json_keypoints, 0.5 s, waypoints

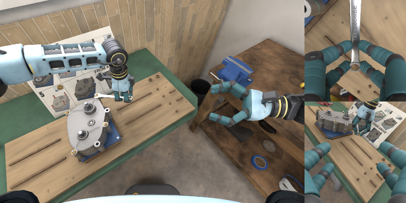R 366 -190 253, 26 93 -27, 93 -16 34, 70, tips 18 -43 129, 19 43 130, -19 43 129, -19 -43 130. L 485 114 121, 0 0 -100, 99 -12 0, 6, tips 19 11 130, 19 -11 130, -19 -14 131, -19 14 130. Base. Head 0 55. Camera 126 -1 606, 57 0 -82, 0 -100 0
{"right": {"points": [334.6, -301.5, 285.0, 324.0, -183.0, 237.6, 407.1, -197.3, 268.1], "thumb": [18.5, -43.0, 129.3], "index": [18.6, 42.9, 129.6], "middle": [-18.6, 43.3, 129.5], "ring": [-18.6, -42.9, 129.6]}, "left": {"points": [485.7, 113.8, 241.2, 498.2, 112.3, 121.2, 472.6, 115.3, 121.2], "thumb": [19.1, 10.7, 130.3], "index": [18.6, -11.3, 130.4], "middle": [-18.6, -14.0, 130.6], "ring": [-18.6, 13.8, 130.5]}, "base": [0.0, 0.0, 0.000], "head": [0.000, 0.961]}

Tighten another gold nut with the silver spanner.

{"right": {"points": [334.5, -302.0, 285.0, 323.9, -183.5, 237.6, 407.0, -197.7, 268.1], "thumb": [18.5, -43.2, 129.9], "middle": [-18.6, 42.6, 129.8]}, "left": {"points": [490.8, 93.6, 246.1, 501.3, 92.9, 126.2, 481.4, 94.8, 126.1], "thumb": [19.2, -14.2, 115.5], "index": [17.6, 23.8, 106.4], "middle": [-19.6, 24.4, 103.6], "ring": [-19.6, -25.8, 100.8]}, "head": [0.002, 0.961]}
